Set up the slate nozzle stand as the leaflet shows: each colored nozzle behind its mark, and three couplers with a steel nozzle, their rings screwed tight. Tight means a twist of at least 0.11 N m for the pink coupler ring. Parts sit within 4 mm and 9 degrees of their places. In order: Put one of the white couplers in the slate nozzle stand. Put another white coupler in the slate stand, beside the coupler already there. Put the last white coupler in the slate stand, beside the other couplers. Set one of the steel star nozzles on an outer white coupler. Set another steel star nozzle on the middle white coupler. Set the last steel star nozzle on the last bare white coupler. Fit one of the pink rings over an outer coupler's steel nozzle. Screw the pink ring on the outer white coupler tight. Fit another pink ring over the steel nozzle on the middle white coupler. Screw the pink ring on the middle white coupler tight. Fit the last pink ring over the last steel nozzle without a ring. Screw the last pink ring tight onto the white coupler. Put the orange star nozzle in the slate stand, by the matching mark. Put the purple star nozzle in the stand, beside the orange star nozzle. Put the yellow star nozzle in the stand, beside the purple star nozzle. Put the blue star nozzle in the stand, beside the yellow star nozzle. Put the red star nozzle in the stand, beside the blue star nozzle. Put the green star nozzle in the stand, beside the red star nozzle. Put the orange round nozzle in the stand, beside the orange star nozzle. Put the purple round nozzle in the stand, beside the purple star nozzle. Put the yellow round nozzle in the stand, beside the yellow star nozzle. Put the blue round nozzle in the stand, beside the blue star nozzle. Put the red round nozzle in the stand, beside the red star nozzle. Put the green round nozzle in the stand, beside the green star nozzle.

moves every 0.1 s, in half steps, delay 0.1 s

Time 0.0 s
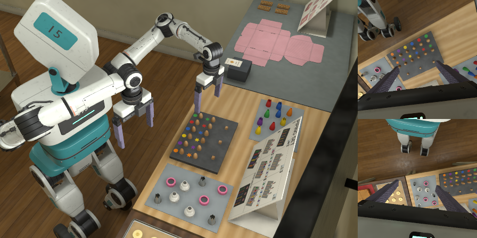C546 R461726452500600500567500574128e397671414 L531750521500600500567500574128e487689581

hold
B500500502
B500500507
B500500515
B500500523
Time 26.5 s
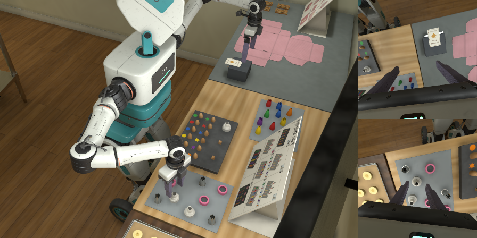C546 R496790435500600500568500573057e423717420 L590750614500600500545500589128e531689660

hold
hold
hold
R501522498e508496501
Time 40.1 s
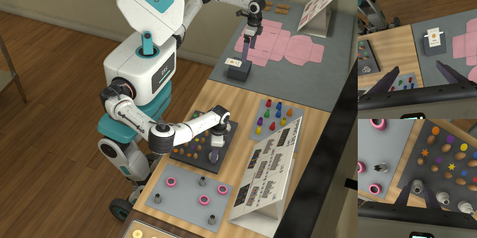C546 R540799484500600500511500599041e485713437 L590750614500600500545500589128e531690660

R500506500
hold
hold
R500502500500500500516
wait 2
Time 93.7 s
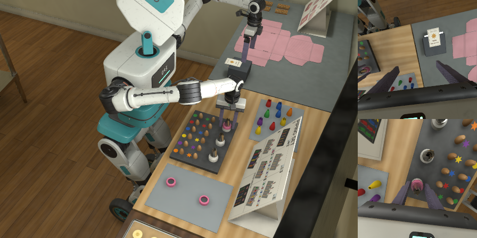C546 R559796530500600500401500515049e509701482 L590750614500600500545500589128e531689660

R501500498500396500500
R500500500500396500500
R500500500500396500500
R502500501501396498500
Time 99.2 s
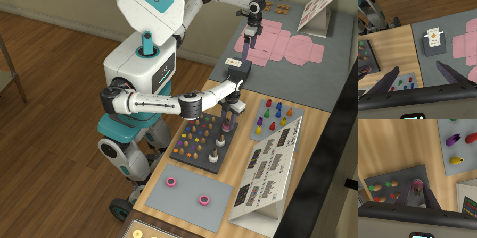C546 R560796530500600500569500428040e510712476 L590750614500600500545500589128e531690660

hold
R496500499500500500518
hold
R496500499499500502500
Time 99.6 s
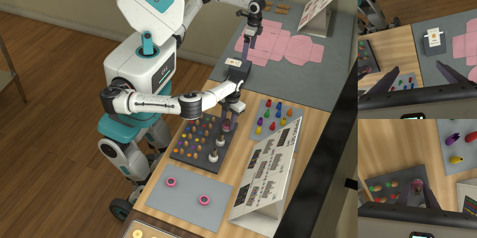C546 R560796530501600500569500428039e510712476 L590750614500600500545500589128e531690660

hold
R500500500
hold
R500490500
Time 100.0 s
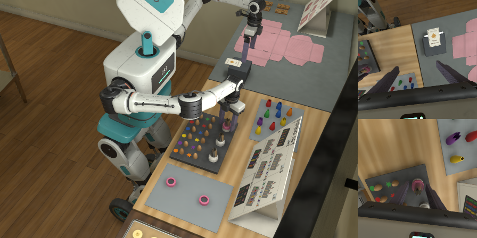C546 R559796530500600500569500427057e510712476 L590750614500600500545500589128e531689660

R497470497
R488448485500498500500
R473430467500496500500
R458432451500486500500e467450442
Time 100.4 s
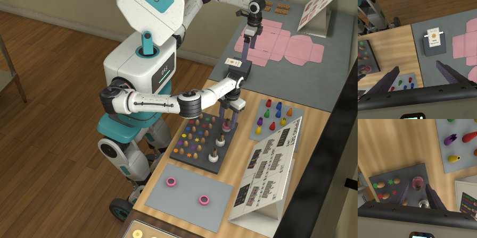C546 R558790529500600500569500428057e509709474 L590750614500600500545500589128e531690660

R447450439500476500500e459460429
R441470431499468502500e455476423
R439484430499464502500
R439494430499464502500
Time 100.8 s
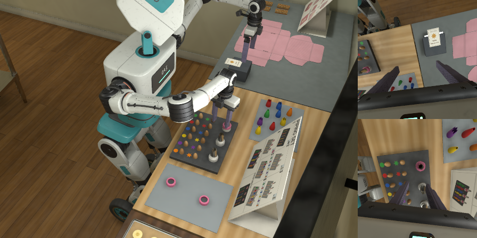C546 R547778516501600500580499440057e500700459 L590750614500600500545500589128e531689660

R439500430499464502500
R439502430499464502500
R439500430499464502500
R439500430499464502500
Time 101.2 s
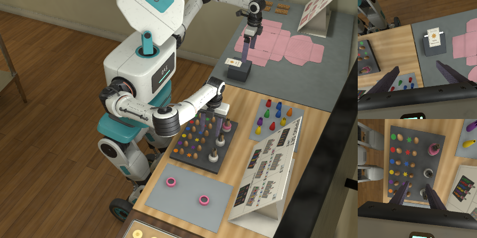C546 R534777501501600500594499465057e487700442 L590750614500600500545500589128e531689660

R441500431499464502500
R441500431499464502500e425508453
R439502430499464502500e419508457
R439500432499464502500
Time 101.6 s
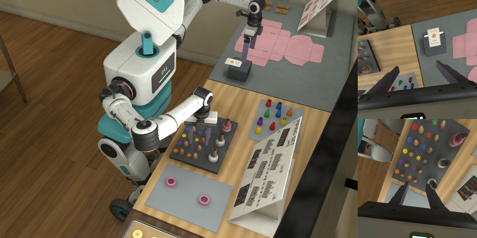C546 R520777486501600501600499492057e470703430 L590750614500600500545500589128e531690660

R439500432499464502500
R439502430499464502500
R439506430499466502500
R439518430497470501500
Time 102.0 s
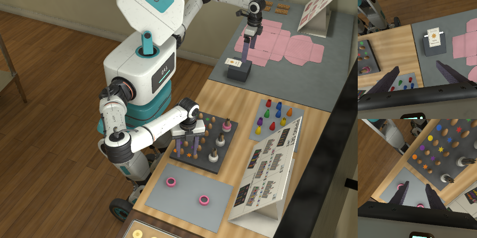C546 R507777470501600501598499520057e449707421 L590750614500600500545500589128e531689660

R441534433497478501500
R453544446499488502500
R473548467
R488540485
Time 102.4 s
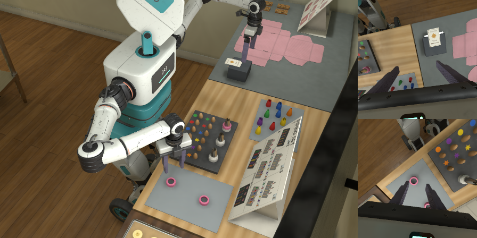C546 R494784456501600501593499537057e428715419 L590750614500600500545500589128e531689660

R495526496497500501500
R498514499
hold
hold
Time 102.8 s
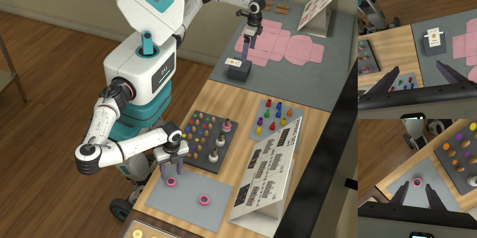C546 R492790454500600500593500537057e426718419 L590750614500600500545500589128e531689660

hold
R501520498
R501542498e506502500
R500552500
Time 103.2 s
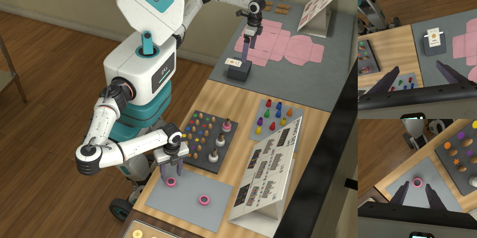C546 R493794454500600500593500537057e427718419 L590750614500600500545500589128e531689660

R502550501
R500538500
R500522500
hold
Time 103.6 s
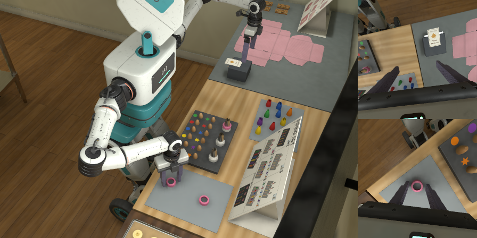C546 R493803454500600500593500537057e428720419 L590750614500600500545500589128e531689660

hold
hold
R500500500500500500460
R500500500500500500460
R500500500500500500460
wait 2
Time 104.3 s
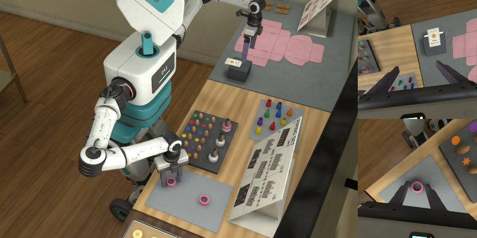C546 R493804454500600500593500537057e428720419 L590750614500600500545500589128e531689660

R500500500500500500460
hold
hold
R502490501
R501472503
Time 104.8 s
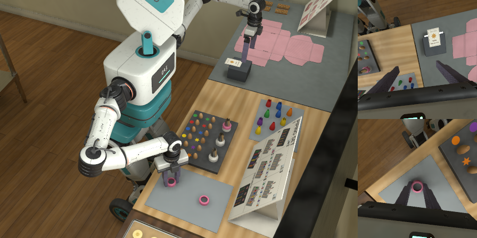C546 R493804454500600500593500537039e428720419 L590750614500600500545500589128e531689660

R509450510500492500500
R524430521500480500500
R538428536499472502500
R551438549499470502500e579460504
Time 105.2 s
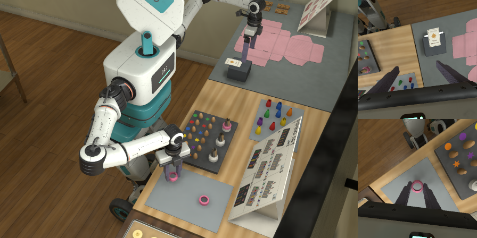C546 R494796456500600500591500541039e431717419 L590750614500600500545500589128e531689660

R561452557502468501500e591460512
R568464561502466501500
R569474564501466498500
R570482567501466498500
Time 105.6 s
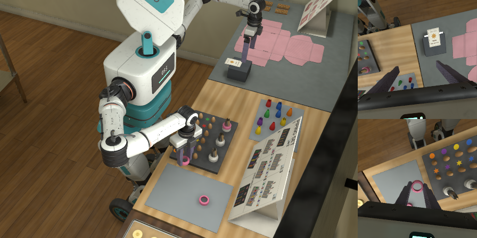C546 R508782469499600500576501565039e451709421 L590750614500600500545500589128e531690660

R572488567503466499500
R572494567503466499500e588488545
R571496565501466498500
R570498567501466498500
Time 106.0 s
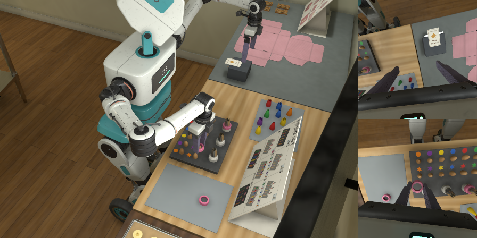C546 R524779483499600500556500583039e472706430 L590750614500600501545499589128e531689660

R570502567501470498500
R570504562501476498500
R560504554501486498500
R548504544
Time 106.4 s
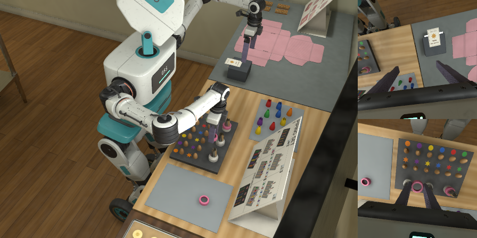C546 R540779498499600500536501593039e490706443 L590750614500600501545499589128e531689660

R536504531
R524504521501500498500
R516502514
R511500510
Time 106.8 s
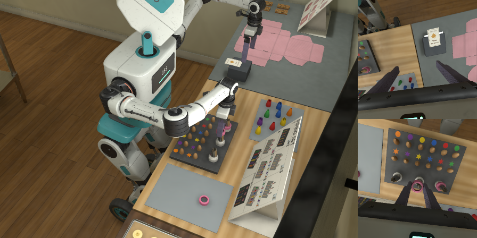C546 R548780506499600500534500594039e497708452 L590750614500600500545500589128e531689660

hold
R502500501
hold
hold
R500512500500508500500
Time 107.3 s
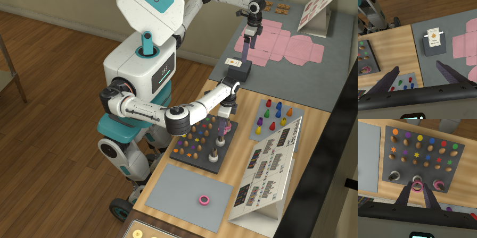C546 R550780507500600500534500594039e498708453 L590750614500600500545500589128e531690660

R500524500500518500500e500500500
R500528500500526500500e503502503
R498528499500530500500
R498536499500524500500
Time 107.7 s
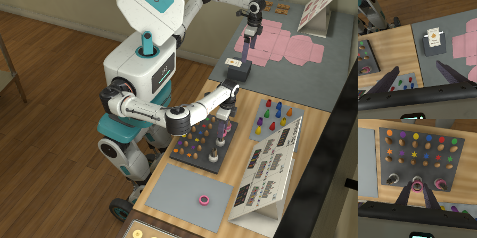C546 R550784507500600500545500589039e499708453 L590750614500600500545500589128e531689660

R500540500500514500500
R499532502501506498500
R500520500
R500512500500500500500
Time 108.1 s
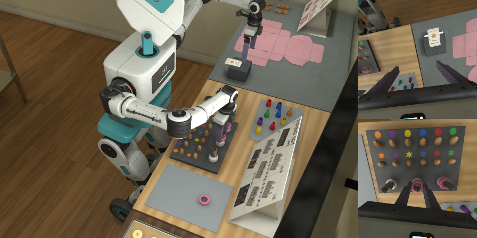C546 R550791507500600500556500583039e499712453 L590750614500600500545500589128e531689660

R500510500
hold
hold
R500500500
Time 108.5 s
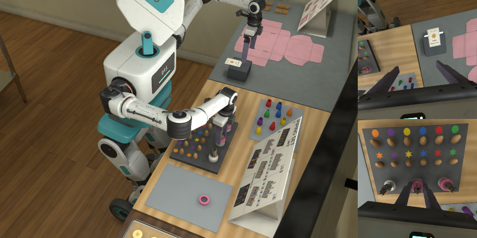C546 R550794507500600500556500583039e499713453 L590750614500600500545500589128e531689660

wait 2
R500502500
R500504500500508500500
R500504500500546500500
R499502502500586500500
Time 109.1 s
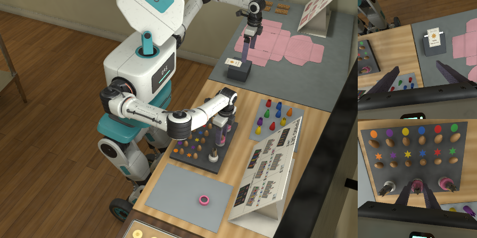C546 R550795507500600500562500578039e499713453 L590750614500600500545500589128e531689660

R501500503500604500500
R501500503500606500500
R502500501500606500500e501486504
R502500501501606498500
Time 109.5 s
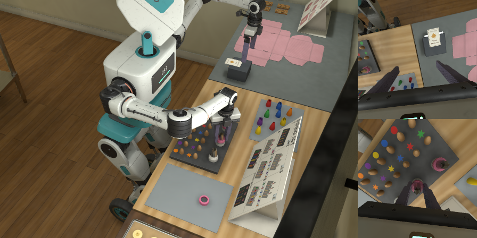C546 R550795507500600499599500511039e500712454 L590750614500600500545500589128e531689660

R502500501501606498500
R502500501501606498500
R504500501500606500500
R504500501500606500500e500484506
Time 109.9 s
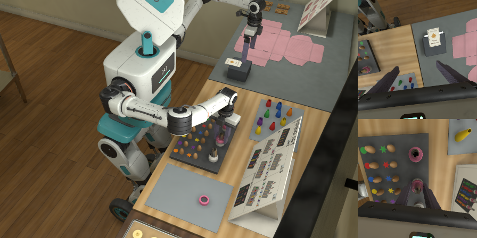C546 R550795507500600500576500435039e500710455 L590750614500600500545500589128e531689660

R504500501501606498500
R502500501501606498500
R502500501501608498500
R503500499499608497500
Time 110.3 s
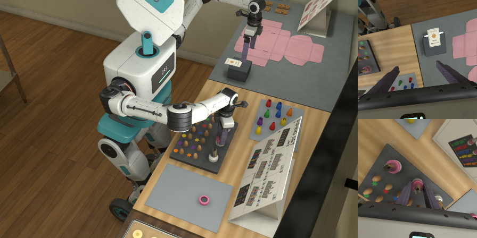C546 R550795507499600500504500400039e500707456 L590750614500600500545500589128e531689660

R503500499498606499500
R503500499500606500500e501480511
R503500499501606498500
R503500499499606497500
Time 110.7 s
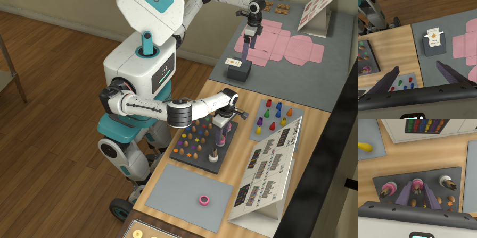C546 R550795507499600500429500429039e500703457 L590750614500600500545500589128e531690660

R503500499498606499500
R503500499500606500500
R501500498500606500500
R500500500498600499500
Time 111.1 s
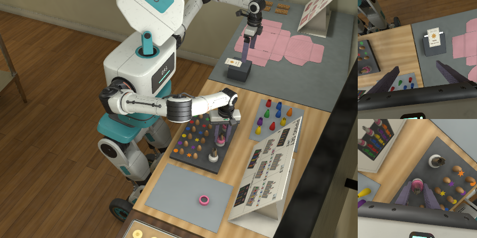C546 R550795507500600501400500503039e499700459 L590750614500600500545500589128e531690660

R500500500498562499500
hold
R501500498500502500500
hold
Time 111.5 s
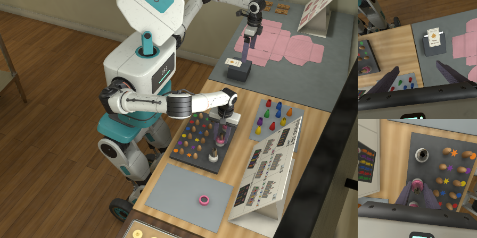C546 R550795507500600500408500540039e499697461 L590750614500600500545500589128e531690660

hold
hold
R501500498500500500510
hold
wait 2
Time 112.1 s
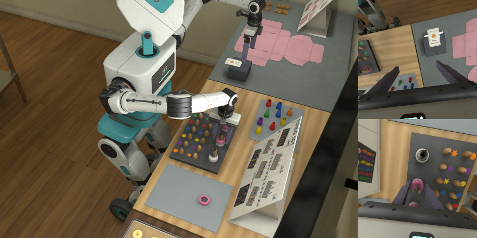C546 R550795507500600500408500540049e499697460 L590750614500600500545500589128e531690660

R499500502500476500500
R499500502500434500500
R500500500500404500500
R502500501500396500500
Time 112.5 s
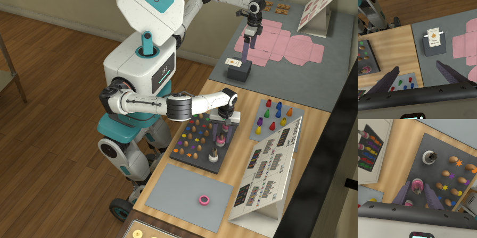C546 R550795507500600500400500507049e499698460 L590750614500600500545500589128e531690660

R500500500500396500500
R500500500500396500500e500512494
R500502500500396500500
R500500500500396500500
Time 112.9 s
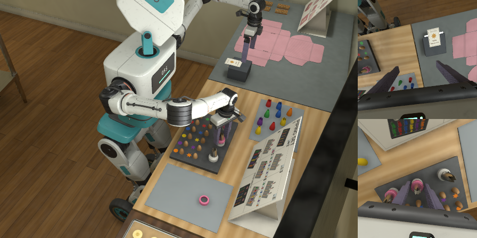C546 R550795507500600500426500433049e499702457 L590750614500600500545500589128e531690660

R500500500500396500500
R502500501502396501500
R500500500502396501500
R500500500501396498500
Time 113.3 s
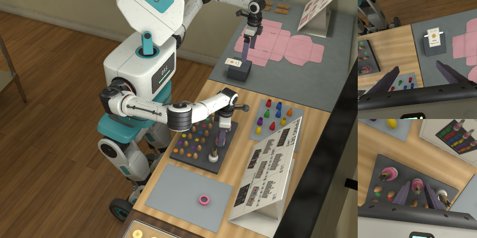C546 R550795507500600500497500400049e500706456 L590750614500600500545500589128e531690660

R499500502500394500500e498504495
R500500500500394500500
R500500500500396500500
R500502500500396500500
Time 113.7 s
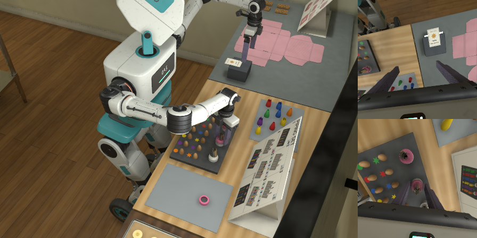C546 R550795507500600500571500429049e499708455 L590750614500600500545500589128e531689660

R500500500500396500500
R500500500500396500500
R500500500500396500500
R500500500499396502500
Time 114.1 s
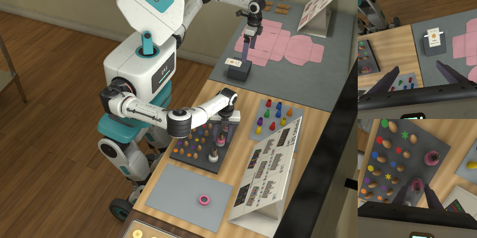C546 R550795507501600500600499502049e499712454 L590750614500600500545500589128e531689660

R499500502499396502500
R499500502500396500500e500502500
R500500500500396500500
R501500498500396500500
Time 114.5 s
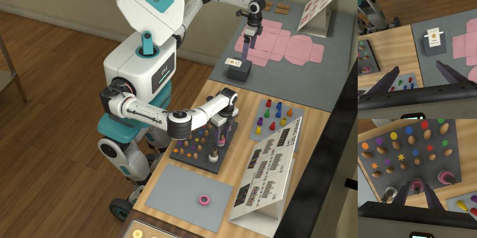C546 R550795507500600500568500573049e500713453 L590750614500600500545500589128e531690660

R500500500500396500500
R499500502500394500500
R500500500500394500500
R500500500500396500500
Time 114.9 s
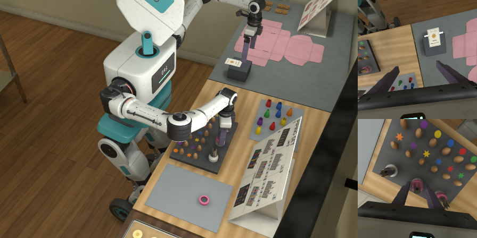C546 R550795507500600500503500600049e499715453 L590750614500600500545500589128e531690660

R500500500500420500500
R500500500500462500500
hold
hold
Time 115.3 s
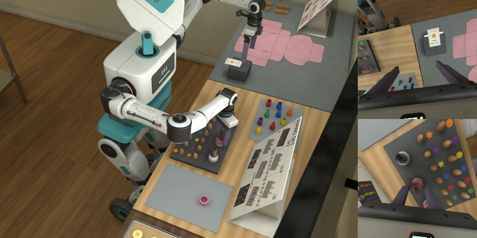C546 R550795507500600500449500586049e499717452 L590750614500600500545500589128e531689660

R500500500500502500486
hold
hold
hold
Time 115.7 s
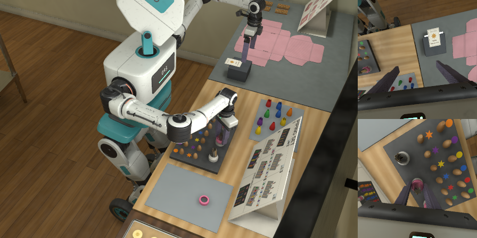C546 R550795507500600500449500586040e499717452 L590750614500600500545500589128e531689660

R500500500500508500500
R500500500500544500500e501492503
R500500500500584500494
R500500500500602500500
